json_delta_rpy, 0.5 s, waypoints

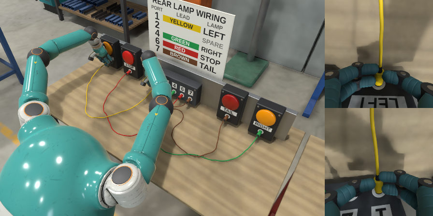R 663 112 48, 30 8 -95, 0 100 8, 6, tips 0 -14 130, 12 8 130, -12 11 132. L 659 475 47, 29 0 -96, 2 100 0, 6, tips 0 13 130, 12 -8 130, -12 -12 132. Base. Camera -173 -560 930, 57 43 -69, 60 -80 0

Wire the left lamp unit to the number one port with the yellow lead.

{"right": {"position": {"x": 9.5, "y": -0.9, "z": -0.1}, "rotation": {"roll": -0.1, "pitch": -0.5, "yaw": 0.0}, "grip": 0.00, "thumb": {"thumb_x": 0.0, "thumb_y": 19.0, "thumb_z": -13.5}, "index": {"index_x": 0.0, "index_y": -14.0, "index_z": -8.4}, "middle": {"middle_x": 0.0, "middle_y": -17.4, "middle_z": -10.4}}, "left": {"position": {"x": 8.8, "y": -0.4, "z": -0.5}, "rotation": {"roll": 0.0, "pitch": -0.4, "yaw": 0.0}, "grip": 0.00, "thumb": {"thumb_x": 0.0, "thumb_y": -18.9, "thumb_z": -13.0}, "index": {"index_x": 0.0, "index_y": 12.3, "index_z": -7.4}, "middle": {"middle_x": 0.0, "middle_y": 18.1, "middle_z": -11.0}}, "base": {"forward": 0.1, "left": 0.0, "turn_left": 0.0}}
